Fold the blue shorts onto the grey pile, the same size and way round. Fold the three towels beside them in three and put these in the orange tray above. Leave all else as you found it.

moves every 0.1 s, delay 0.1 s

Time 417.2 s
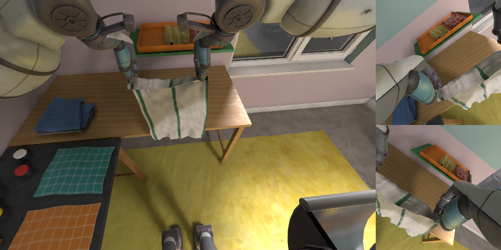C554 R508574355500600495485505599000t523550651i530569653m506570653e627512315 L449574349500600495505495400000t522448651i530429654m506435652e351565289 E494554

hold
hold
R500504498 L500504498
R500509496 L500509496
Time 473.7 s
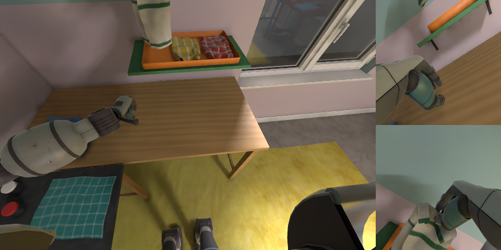C554 R458522419494577564492436576001t520550651i529571655m506572655e565463320 L423643370497594534509535407026t521465653i530419654m506419654e340592250 E494554

hold
hold
hold
hold
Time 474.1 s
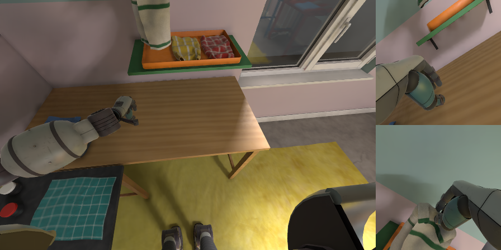C555 R458524418494577563492436577001t520550651i529571655m506572655e565464318 L423644369497594534509534406026t521465653i530419654m506419654e341592248 E494555

hold
hold
hold
L500500501
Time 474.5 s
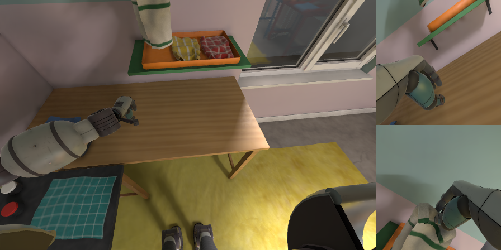C554 R458523419494577564492436577001t520550651i529571655m506572655e565464320 L423644370497594534509534407026t521465653i530419654m506419654e340592250 E494554

R500498499
hold
hold
hold
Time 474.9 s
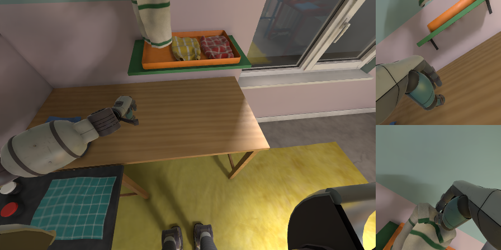C554 R458523419494577564492436577001t520550651i529571655m506572655e565464319 L423644370497594534509534407026t521465653i530419654m506419654e340592249 E494554

R500501501
hold
hold
L500499500
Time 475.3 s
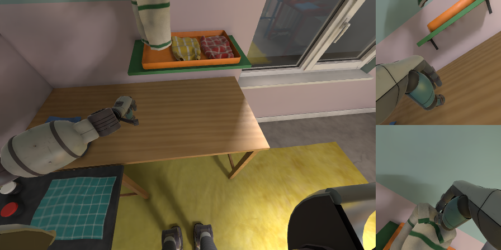C554 R458523419494577563492436577001t520550651i529571655m506572655e565464319 L423644370497594534509534407026t521465653i530419654m506419654e340592249 E494554

hold
hold
hold
hold
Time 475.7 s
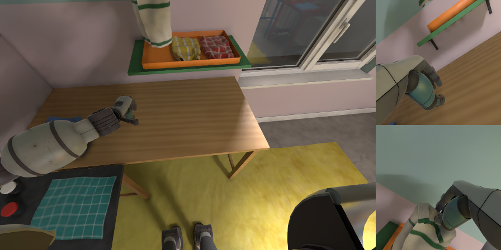C554 R458523419494577564492436577001t520550651i529571655m506572655e565464319 L423644370497594534509534407026t521465653i530419654m506419654e340592249 E494554

hold
hold
hold
R499500505
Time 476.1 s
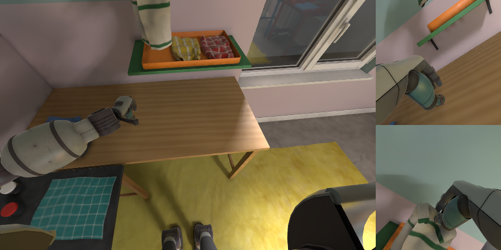C554 R458523419494577564492436577001t520550651i529571655m506572655e565464319 L423644370497594534509534407026t521465653i530419654m506419654e340592249 E494554

R498501511
R496502519
R495502524e490508508
R494502530e487509509
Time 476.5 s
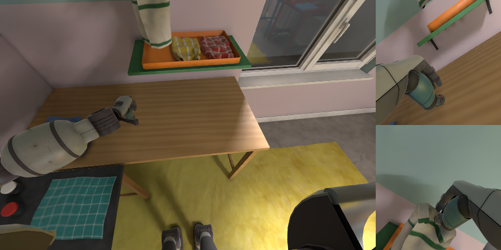C554 R458523422494577563492436577001t520550651i529571655m506572655e564465321 L423644370497594534509534407026t521465653i530419654m506419654e340592250 E494554

R493503532
R493505533e492526520
R494504534e495529521
R495505535501500501500e494529520
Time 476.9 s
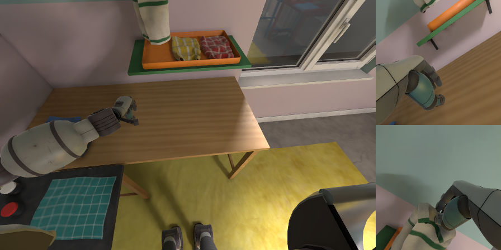C554 R455525435494577563492437577001t520550651i529571655m506572655e559471326 L423644370497594534509534407026t521465653i530419654m506419654e341592250 E494554

R495506535e493532520
R494505533e491529517
R495504533e488522512
R495508535e481519511
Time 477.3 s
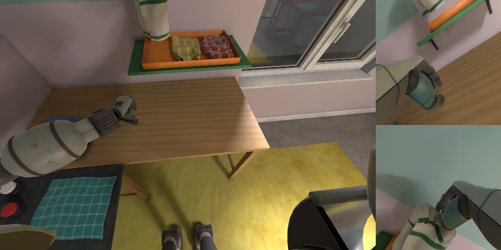C554 R453527447494577563493437577001t520550651i529571655m506572655e556483333 L423644370497594534509534407026t521465653i530419654m506419654e340592249 E494554

R495508539e478521511
R494505542e475522510
R496507543e473524510
R496510541e472526510
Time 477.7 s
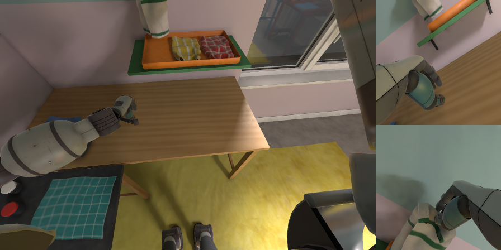C554 R451529464494577563493436577001t520550651i529571655m506572655e547491338 L423644370497594534509535407026t521465653i530419654m506419654e340592250 E494554

R496509538e472526508
R497509531e475524506
R497512523e479522505
R498514513502500500500e488516503
